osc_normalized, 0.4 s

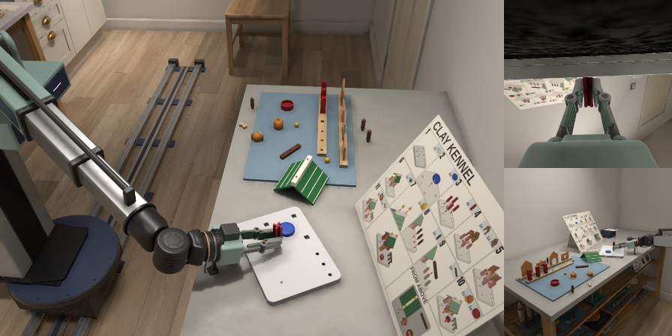R 874 -366 50, 86 44 -27, -46 89 0, 15. Camera 936 -1012 826, -12 74 -66, 99 12 -4

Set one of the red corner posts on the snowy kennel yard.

[0.008, 0.003, -0.014, 0.000, 0.000, 0.000, 0.80]
